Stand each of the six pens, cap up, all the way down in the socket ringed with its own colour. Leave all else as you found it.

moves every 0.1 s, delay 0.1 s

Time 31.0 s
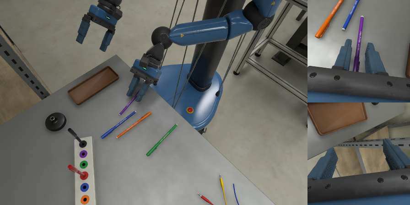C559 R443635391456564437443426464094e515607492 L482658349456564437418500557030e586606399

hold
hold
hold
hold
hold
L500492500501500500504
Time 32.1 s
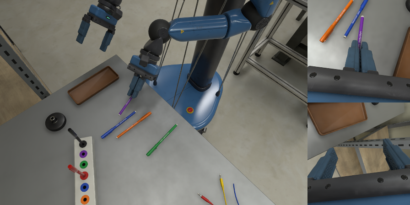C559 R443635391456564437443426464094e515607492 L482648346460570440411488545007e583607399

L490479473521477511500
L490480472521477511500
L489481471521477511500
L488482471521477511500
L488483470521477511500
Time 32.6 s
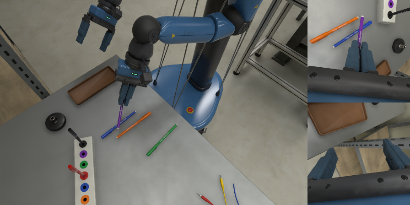C559 R443635391456564437443426464094e515607492 L476637331467584456409460493007e564607393

L487484469521477511500
L486486469521478511500
L486486470521478511500
L486488470521478512500
L485490471522478512500
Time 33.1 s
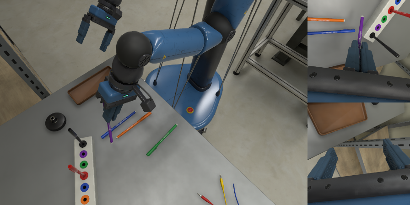C559 R443636391456564437443426464094e515607492 L468629314463590477434457439007e548602376

L484492472522479512500
L484493473522480512500
L485497476522481512500
L486501479520482512500
L487505484517485510500
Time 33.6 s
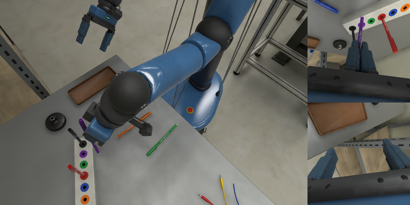C559 R443636391456564437443426464094e515607492 L460625299448585498473481405007e541593360

L489507491513489508500
L492508496508494505500
L494508499503497502500
L497505500
L499502501500500500500
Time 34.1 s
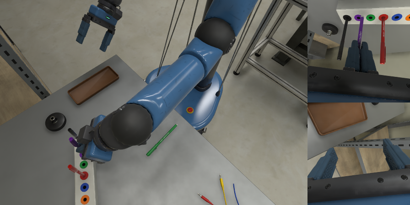C559 R443636391456564437443426464094e515607492 L454629294437578505493500400007e539590354

hold
hold
hold
L498500501
L496501502
L495501503
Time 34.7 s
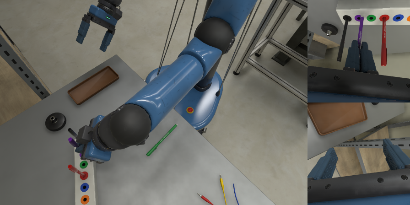C559 R443635391456564437443426464094e515607492 L453630294437578505492500400007e539590354

L495501503
L496501503
L496501502
L496501502
L496501502
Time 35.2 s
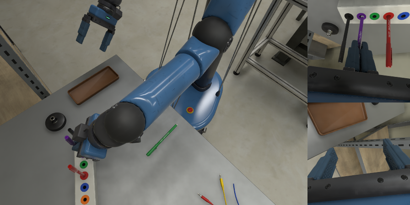C559 R443635391456564437443426464094e515607492 L450630295437578505492500400007e538589354

L497502502
L499503501
L500504500
L500505500
L500505500
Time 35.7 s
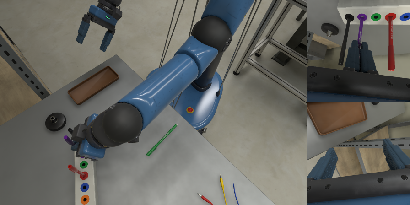C559 R443635391456564437443426464094e515607492 L450633296437578505492500400007e537589355

L500504500
L500504500
L501505500
L501505500
L500505501
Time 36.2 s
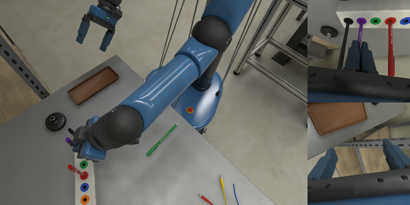C559 R443636391456564437443426464094e515607492 L450635296437578505492500400007e537589355

L500504500
L500504500
L500504500
L500505501
L500505500
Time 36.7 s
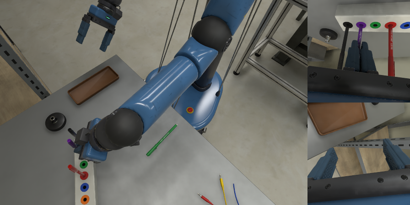C559 R443636391456564437443426464094e515607492 L450638296437578505492500400007e537589355

L500504500
L500502500
hold
hold
L500502500500500500514
hold
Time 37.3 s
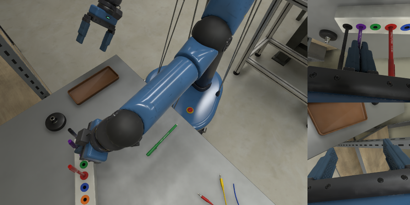C559 R443635391456564437443426464094e515607492 L450639296437577505492500400007e537589355

L501501500
hold
L500500500
hold
hold
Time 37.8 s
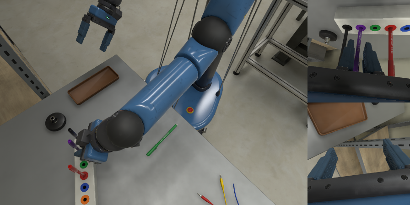C559 R443636391456564437443426464094e515607492 L450639296437577505492500400021e537589355

hold
hold
L507498500
L515496500502499498500
L523496505507496492500
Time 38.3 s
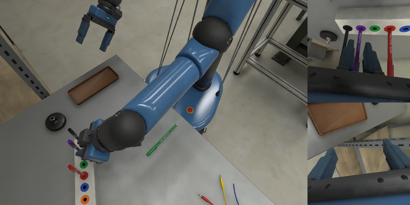C559 R443636391456564437443426464094e515607492 L453639296438578505493501400021e539591355

L528497511511493486500
L525501517514489480500
L518504522514486477507
L512506526512485475500
L510507527511484474500
